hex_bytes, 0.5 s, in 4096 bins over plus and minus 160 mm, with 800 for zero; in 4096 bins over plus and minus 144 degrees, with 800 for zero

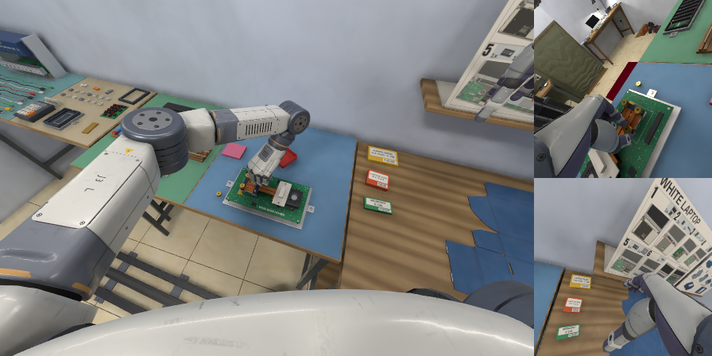R 416 208 326, 0 100 0, 73 0 68, 96, tips 15 -12 123, 21 106 124, 4 106 125, -13 107 122, -28 104 102. L -22 514 373, 0 100 0, 76 0 65, 4, tips 15 -33 125, 16 -61 126, 7 -43 74, -10 -41 66, -22 -39 60. Base. Head -5 54. Camera 575, 0 81 59, 100 0 0

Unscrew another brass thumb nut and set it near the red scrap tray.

8008008008008008000008008008008008008008008008008008008008008008008008028028018007B8FFF8127787C981C88E7C88018027E78008017E38078017ED802803801800800
